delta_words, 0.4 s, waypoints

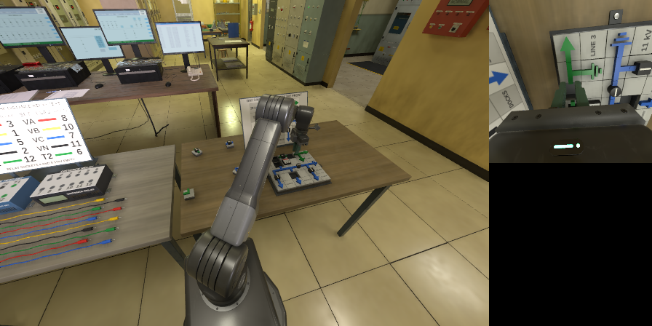R 293 608 743, 0 100 -1, 26 -1 -97, 17. Base. Head -16 43. Camera 1469, 0 69 73, 100 0 0

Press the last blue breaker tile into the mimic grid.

R left 71 up 26 near 4 ccw 1 open 20 B500500500
